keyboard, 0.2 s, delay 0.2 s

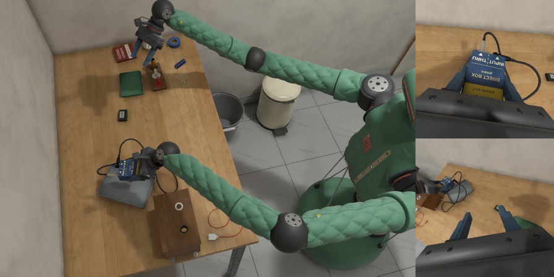R -261 1112 1044, -48 70 -53, -74 0 67, 60. L -283 1308 645, -73 68 1, 1 0 100, 70. Camera 1457, 1 86 52, 100 -1 0

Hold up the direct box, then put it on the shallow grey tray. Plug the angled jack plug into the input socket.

L> a11 f23 s3 x10
